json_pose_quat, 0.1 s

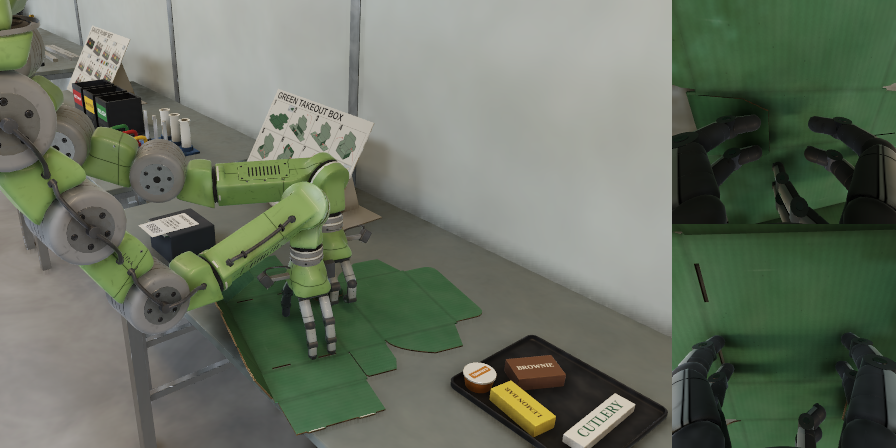R 518 -44 814, 1 1 -100, 0 100 1, 126, tips 19 -73 145, 18 72 146, -18 71 146, -18 -71 147. L 597 22 820, 0 -20 -98, 0 -98 20, 46, tips 18 31 130, 18 -31 131, -18 -31 131, -18 31 131. Base. Camera 151 -1023 1522, 36 83 -42, 92 -39 1
{"right": {"position": [0.518, -0.044, 0.814], "rotation": [0.007, -0.001, 1.000, 0.003], "gripper": 0.126, "thumb": [0.019, -0.073, 0.145], "index": [0.018, 0.072, 0.146], "middle": [-0.018, 0.071, 0.146], "ring": [-0.018, -0.071, 0.147]}, "left": {"position": [0.597, 0.022, 0.820], "rotation": [0.103, 0.995, -0.002, -0.001], "gripper": 0.046, "thumb": [0.018, 0.031, 0.130], "index": [0.018, -0.031, 0.131], "middle": [-0.018, -0.031, 0.131], "ring": [-0.018, 0.031, 0.131]}, "base": [0.000, 0.000, 0.000]}

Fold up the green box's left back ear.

{"right": {"position": [0.513, -0.046, 0.795], "rotation": [0.001, -0.005, 1.000, -0.001], "gripper": 0.114, "thumb": [0.018, -0.069, 0.147], "index": [0.018, 0.070, 0.147], "middle": [-0.018, 0.070, 0.147], "ring": [-0.018, -0.069, 0.147]}, "left": {"position": [0.598, 0.034, 0.832], "rotation": [0.104, 0.995, -0.002, 0.000], "middle": [-0.018, -0.030, 0.130]}}
